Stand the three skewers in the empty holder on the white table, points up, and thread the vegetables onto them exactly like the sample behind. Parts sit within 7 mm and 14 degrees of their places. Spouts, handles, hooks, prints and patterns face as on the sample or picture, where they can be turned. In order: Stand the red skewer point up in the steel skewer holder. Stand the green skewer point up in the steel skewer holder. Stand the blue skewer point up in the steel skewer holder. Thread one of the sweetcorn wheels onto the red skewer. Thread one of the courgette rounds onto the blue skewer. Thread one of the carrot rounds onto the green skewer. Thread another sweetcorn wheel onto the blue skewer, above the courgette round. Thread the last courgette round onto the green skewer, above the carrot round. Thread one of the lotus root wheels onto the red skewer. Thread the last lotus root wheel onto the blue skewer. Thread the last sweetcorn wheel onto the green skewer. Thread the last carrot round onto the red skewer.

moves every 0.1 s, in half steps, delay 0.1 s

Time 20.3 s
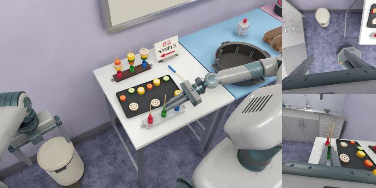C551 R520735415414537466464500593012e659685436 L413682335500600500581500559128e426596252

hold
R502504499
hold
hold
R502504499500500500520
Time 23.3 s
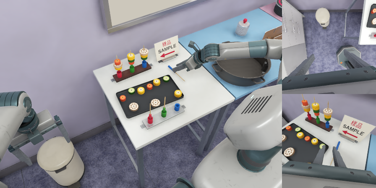C551 R539731483448575541565504576032e658666440 L413682335500600500581500559128e427597252

R504556573512544503500
R506568564511534504500
R506562546508524503500e466538508
R508540525
R504516509
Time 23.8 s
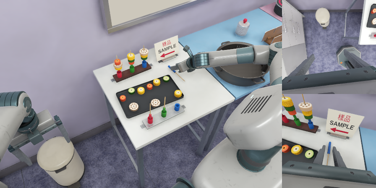C551 R540743497460571558583500556032e649675443 L413682335500600500581500559128e427597252

hold
hold
hold
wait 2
R502514499500500500496
R502528499
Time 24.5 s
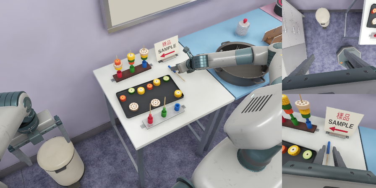C551 R540744497461571559583500555032e648676443 L413682335500600500581500559128e426596252

R502536499
R500530500
R502520499
hold
hold
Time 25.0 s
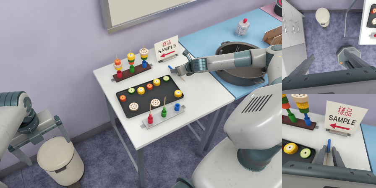C551 R540750498461571559583500556028e647679443 L413682335500600500581500559128e426596252

hold
R501500497
R501500497500500500472
hold
hold
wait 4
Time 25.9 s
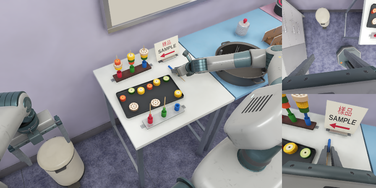C551 R540750498461571559583500555012e648679443 L413682335500600500581500559128e426596252

hold
R500482491497500499500
R500452478490500498500
R500428467480502496500e500452509
R500420458469504495500e493442512
R500430453461506492500e481442516
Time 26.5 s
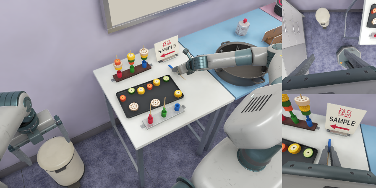C551 R540745495462573556583502555012e648676443 L413682335500600500581500559128e426596252

R500440449455508490500
R498446445453508489500
R498450441453508489500
R498456436453508489500
R499462434455510489500
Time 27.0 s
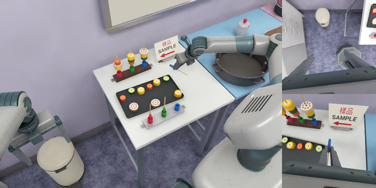C551 R540732485469589533587513548012e644666446 L413682335500600500581500559128e426596252

R498468432455510489500
R498470430456510486500
R499476429456510486500
R498478428455510484500
R500484427455510484500
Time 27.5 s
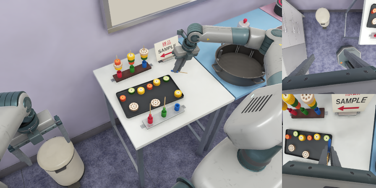C551 R539726471478598504591519537012e637662449 L413682335500600500581500559128e426596252

R499486425455508484500
R499490425456510483500
R499490425456510483500e452500510
R500490427457510481500
R498492428457508481500
